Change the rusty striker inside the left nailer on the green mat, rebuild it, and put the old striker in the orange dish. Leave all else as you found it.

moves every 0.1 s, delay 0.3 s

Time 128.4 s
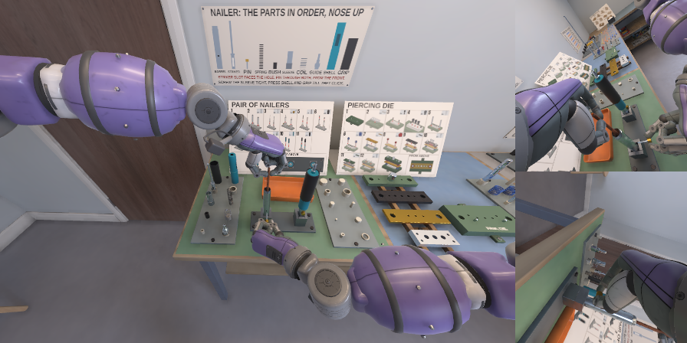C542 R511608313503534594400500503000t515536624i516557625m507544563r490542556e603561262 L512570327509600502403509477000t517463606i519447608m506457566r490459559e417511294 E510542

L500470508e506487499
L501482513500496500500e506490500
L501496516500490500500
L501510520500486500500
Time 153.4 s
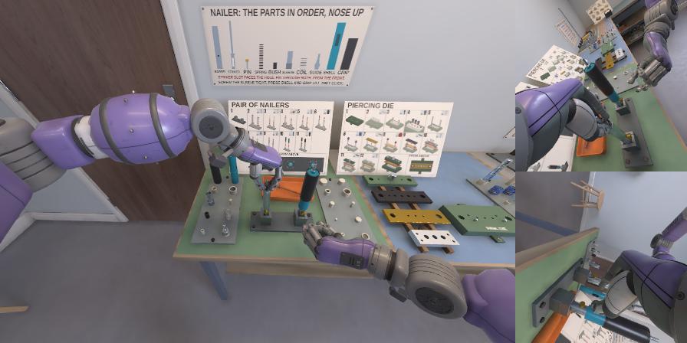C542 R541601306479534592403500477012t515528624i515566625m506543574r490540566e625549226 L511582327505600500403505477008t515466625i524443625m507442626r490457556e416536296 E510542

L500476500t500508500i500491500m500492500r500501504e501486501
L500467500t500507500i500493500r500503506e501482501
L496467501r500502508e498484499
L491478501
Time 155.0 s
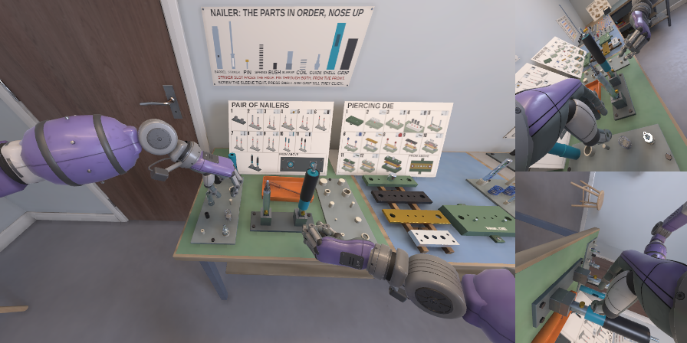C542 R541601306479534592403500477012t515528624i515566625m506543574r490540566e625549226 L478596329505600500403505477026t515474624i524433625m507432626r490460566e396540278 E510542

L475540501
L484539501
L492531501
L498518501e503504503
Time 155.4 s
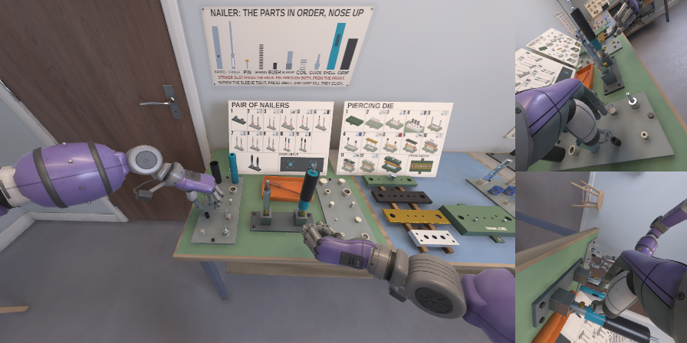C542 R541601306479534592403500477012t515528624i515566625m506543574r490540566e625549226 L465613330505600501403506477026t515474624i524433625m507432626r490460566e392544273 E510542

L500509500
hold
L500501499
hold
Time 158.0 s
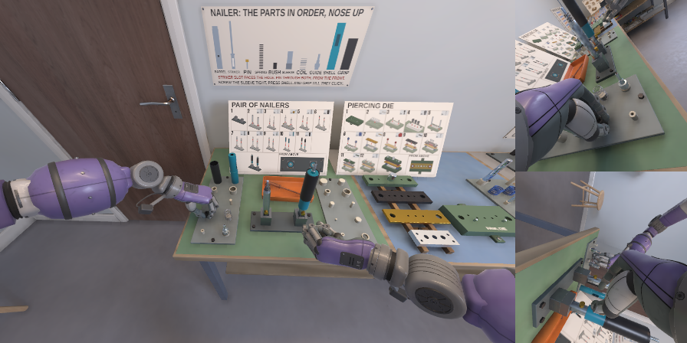C542 R541601306479534592403500477012t515528624i515566625m506543574r490540566e625549226 L463619330505600501403505477005t515464624i523445625m506443625r490460561e393546273 E510542

L515454499
L527458498m500506497r500499498e505487510
L535464498
L541467497
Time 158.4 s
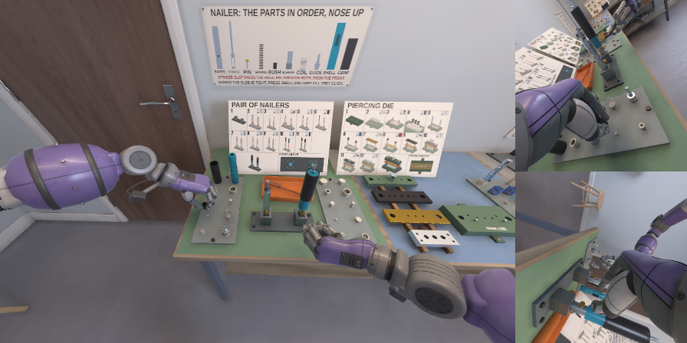C542 R541601306479534592403500477012t515528624i515566625m506543574r490540566e625549226 L464607330505600502403505477005t515464624i523445625m506442625r490459558e391542272 E510542

L542469497
L543469497
L542470498
L543470497e525488525
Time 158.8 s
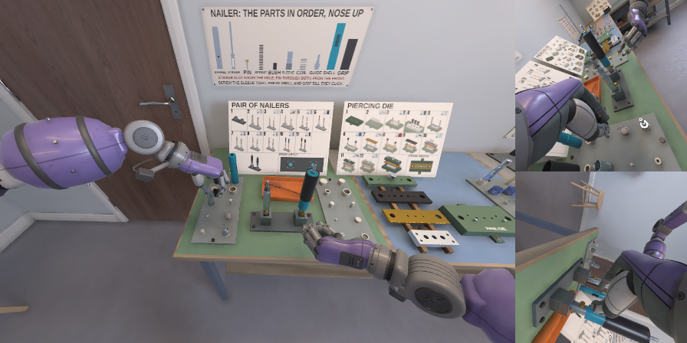C542 R541602306479534592403500477012t515528624i515566625m506543574r490540566e625549226 L479589329505600501403505477005t515464624i523445625m507443625r490458556e397537280 E510542

L542470497e526485524
L539471497
L534476498
L527487498
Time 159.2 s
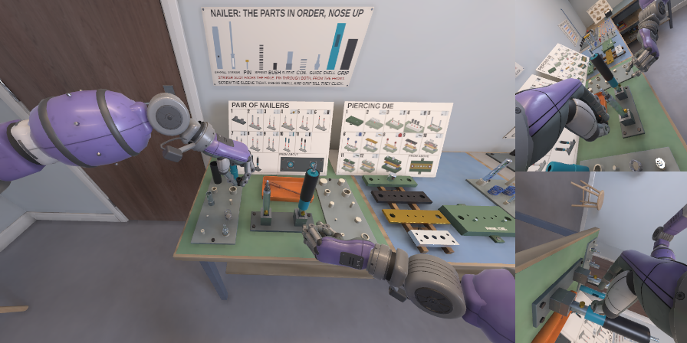C542 R541602306479534592403500477012t515528624i515566625m506543574r490540566e625549226 L497577328505600501403505477005t515464624i523445625m507443625r490458556e407533290 E510542

L519499499
L510508499
L504511500
L500508500
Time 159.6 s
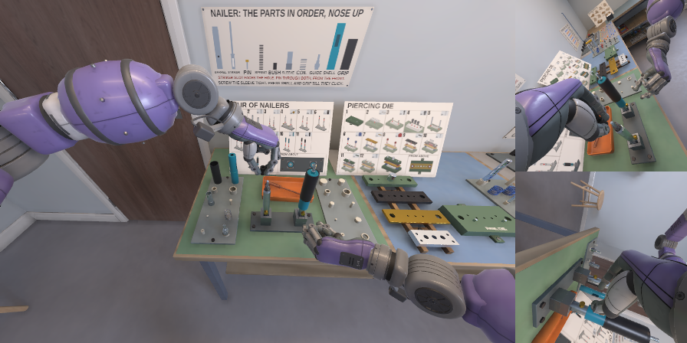C542 R541601306479534592403500477012t515528624i515566625m506543574r490540566e625549226 L509569327505600501403505477005t515464624i523445625m507443625r490458556e414530296 E510542

hold
hold
hold
L500502499
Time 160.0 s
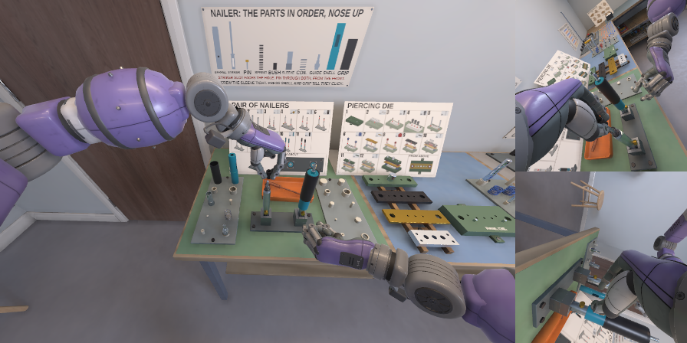C542 R541601306479534592403500477012t515528624i515566625m506543574r490540566e625549226 L512572327505600501403505477005t515464624i523445625m507443625r490458556e416532297 E510542

L499503499
L499505499
L499507499t500490497i500504499r500499500
L499510499
L500510500
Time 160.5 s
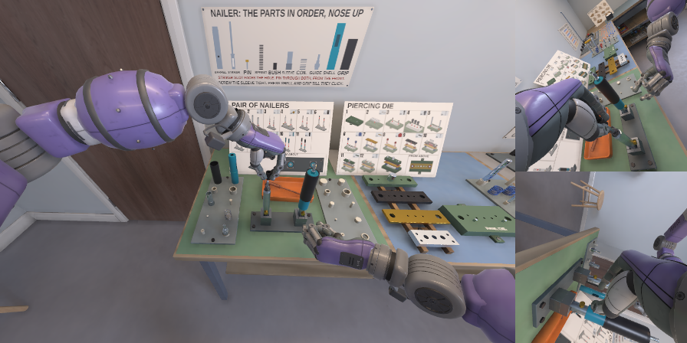C542 R541601306479534592403500477012t515528624i515566625m506543574r490540566e625549226 L511573326505600501403505477005t515464624i523445625m507443625r490458556e416532296 E510542

L500509500
L500507500t499494498i499502499m499504498
L500504500
hold
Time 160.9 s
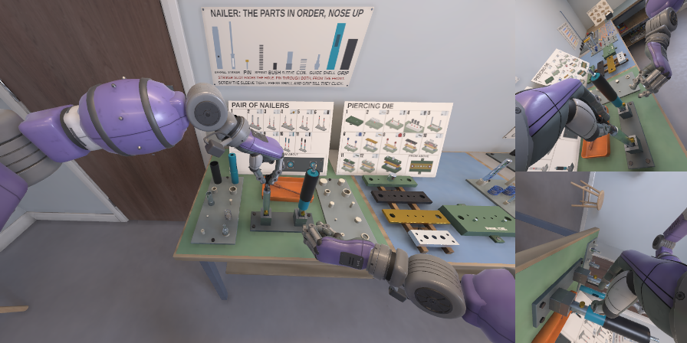C542 R541601306479534592403500477012t515528624i515566625m506543574r490540566e625549226 L511577326505600501403505477005t515464624i524445625m507443625r490457556e415534296 E510542

hold
Lt500495499i500501500m500503499
L500499500t500498500m500501500
L500498500t500501500i500499500m500499500
L500497500t500501500i500499500m500499500
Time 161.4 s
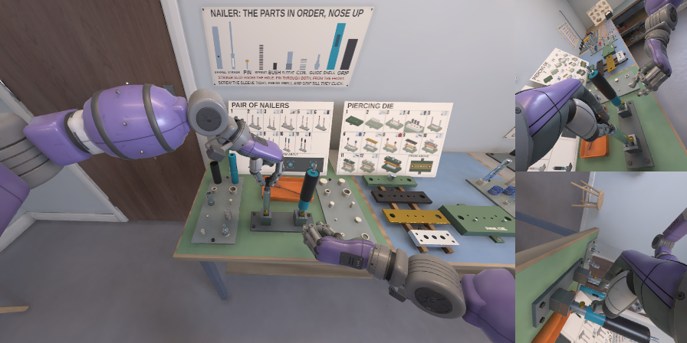C542 R541601306479534592403500477012t515528624i515566625m506543574r490540566e625549226 L511578326505600501403505477006t514464624i524445625m506443625r490457556e415535296 E510542

L500492500t500502500i500498500m500498500
L499487500t500502500i500497500m500497500e499491500
L494480502t500506500i500492500m500494500r500501501
L487479505t501508500i500489500m500492500r500501505
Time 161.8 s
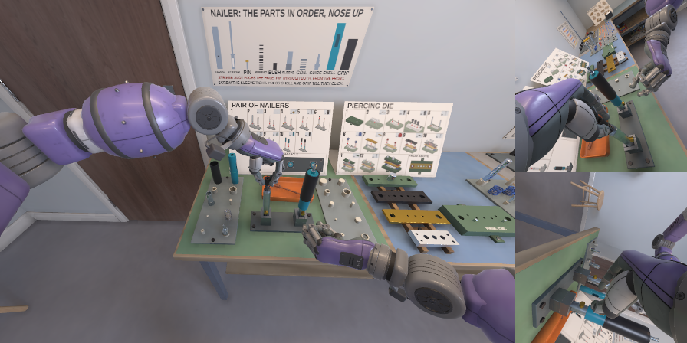C542 R541601306479534592403500477012t515528624i515566625m506543574r490540566e625549226 L511577326505600501403505477009t514466624i524443625m506441625r490457556e415534296 E510542

R500500500 L476490509499500501500r500503507
L466504513r500502507
L458515516499500502500r500501505
L455519517m501499500r500500503e479506483
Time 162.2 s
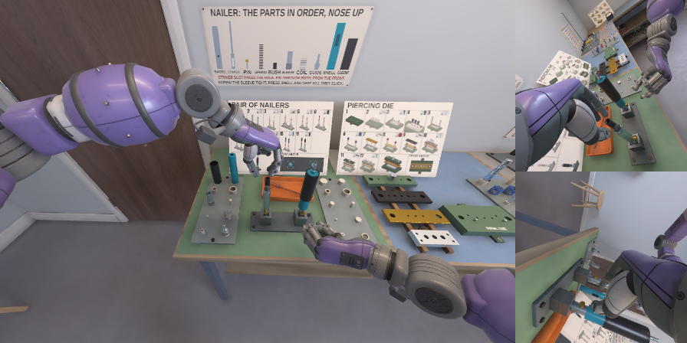C542 R541601306479534592403500477012t515528624i515566625m506543574r490540566e625549226 L506569328505600501403505477025t515473624i524433625m506433625r490458560e412531294 E510542

L452522518500500502500e480507482
L452522518e482507483
L452522518500500502500e485507485
L454524517e488507487
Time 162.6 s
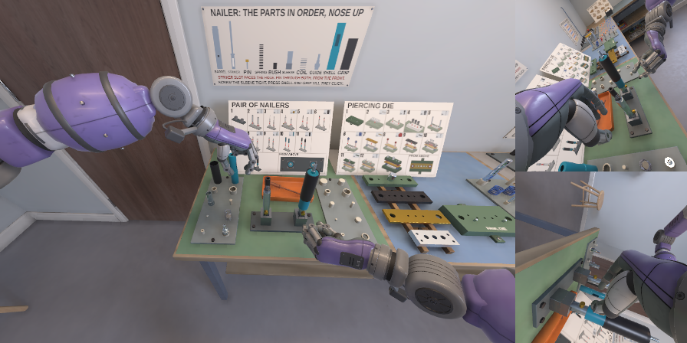C542 R541602306479534592403500477012t515528624i515566625m506543574r490540566e625549226 L488577335503600500403503477028t515475624i524432625m506432625r490460565e404534287 E510542

L459529516500500502500e492507491
L467537513
L480546507
L491550503
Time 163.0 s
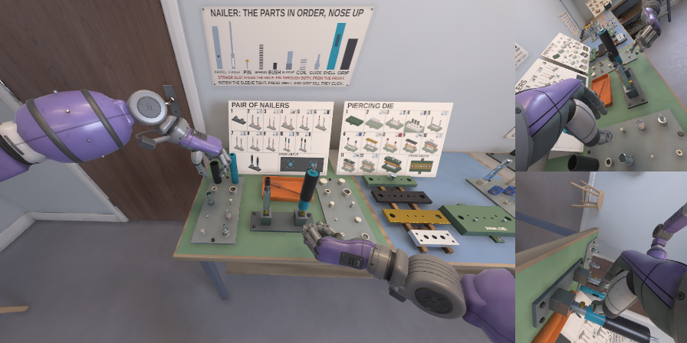C542 R541601306479534592403500477012t515528624i515566625m506543574r490540566e625549226 L469587342501600500403501477028t515475624i524432625m507431625r490460566e398537282 E510542

L498546501
L500538500
L501528499
L500520500500500500500
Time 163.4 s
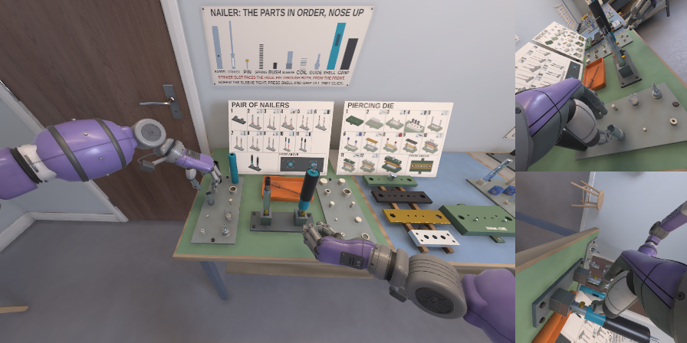C542 R541601306479534591403500477012t515528624i515566625m506543574r490540566e625549226 L463606344500600500403500477028t515475624i524432625m507431625r490460566e399544282 E510542

L500509500
L500503500
hold
hold
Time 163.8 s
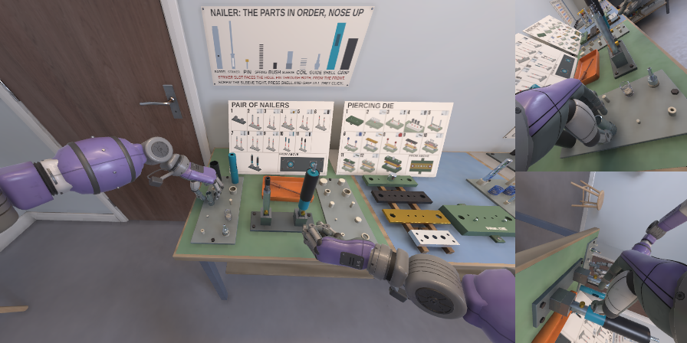C542 R541601306479534592403500477012t515528624i515566625m506543574r490540566e625549226 L463615344500600500403500477028t515475624i524432625m507431625r490460566e401548282 E510542

Lt500495500i500505500m500505500
hold
Lt500495500i500505500m500505500
Lt500495500i500506500m500506500
Lt500496500i500505500m500505500
Lt500495500i500506500m500506500
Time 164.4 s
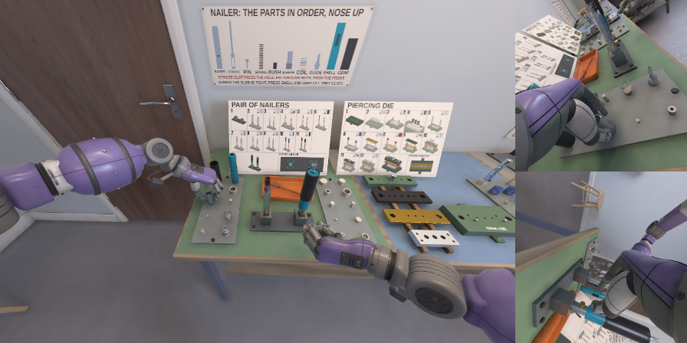C542 R541601306479534592403500477012t515528624i515566625m506543574r490540566e625549226 L463615344500600500403500477020t515471624i524436626m507436625r490460566e401548282 E510542

Lt500500499i500506500m500500499
Lt500500499i500506499
Lt500494499i499502499m499504499
Lt501488497i499502498m499506498r500500499
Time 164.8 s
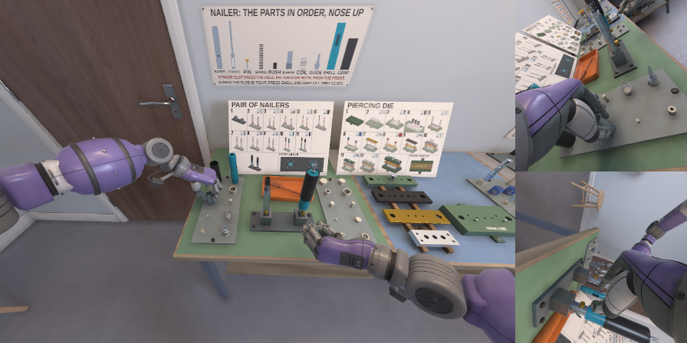C542 R541601306479534592403500477012t515528624i515566625m506543574r490540566e625549226 L463615344500600500403500477013t515469625i524442626m507440626r490460566e401548282 E510542

Lr500500497
Lt501489497i499504499m500506498
L500499500r500500497
L500497500r500500497
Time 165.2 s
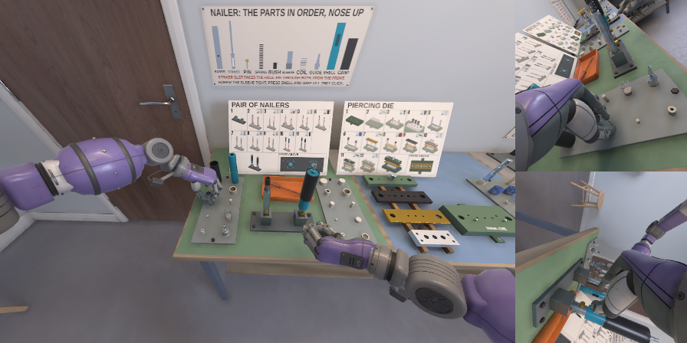C542 R541601306479534592403500477012t515528624i515566625m506543574r490540566e625549226 L463615344500600500403500477011t515468625i524443625m506440626r490460565e401548282 E510542

L500493500i499505498m500507497
L500489500r500500497
L502479500e497487500
L504466499i499504499r500499497
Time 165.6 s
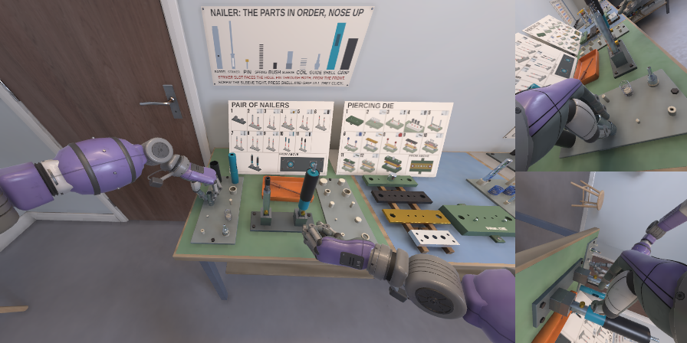C542 R541601306479534592403500477012t515528624i515566625m506543574r490540566e625549226 L463614344500600500403500477011t515467624i524443626m506440626r490460561e400547282 E510542

L509459497500498500500
L517460493499496500500
L526461491499493500500r500499498
L533465489500489500500t500488497m499508497
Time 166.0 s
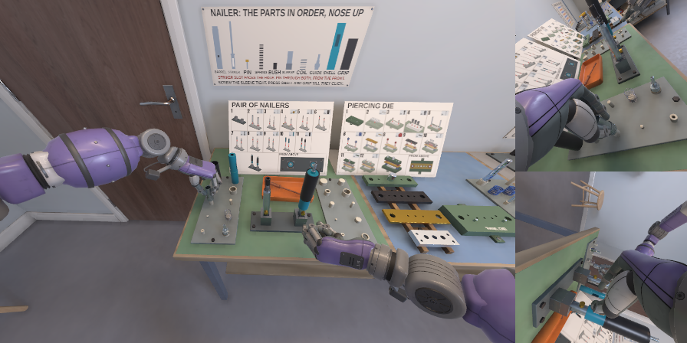C542 R541601306479534592403500477012t515528624i515566625m506543574r490540566e625549226 L464604344500600500403500477010t515467625i524443625m507440626r490459558e399542282 E510542

L537466487500487500500t500487496i498505498r500499499
L539466486500487500500t501485496m499509496r500499500
L540465485500487500500e513483514
L541465485500487500500t501486496
